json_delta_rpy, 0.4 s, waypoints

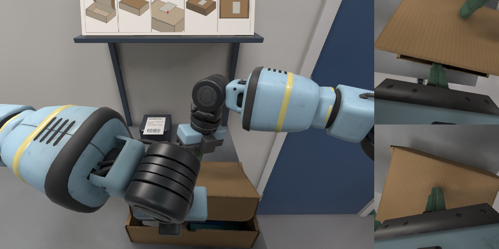R 515 -17 134, -10 18 -98, 42 -88 -21, 0. L 378 24 136, 31 -1 -95, -3 -100 0, 0. Base. Head 0 36. Camera 181 0 510, 81 0 -59, 0 -100 0

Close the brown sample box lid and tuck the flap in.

{"right": {"position": {"x": -3.8, "y": 0.1, "z": -6.7}, "rotation": {"roll": -0.1, "pitch": 0.3, "yaw": 0.1}, "grip": 0.04}, "left": {"position": {"x": -0.9, "y": 0.2, "z": -11.6}, "rotation": {"roll": -0.1, "pitch": -0.1, "yaw": 0.0}, "grip": 0.04}, "base": {"forward": 0.1, "left": 0.0, "turn_left": 0.0}}
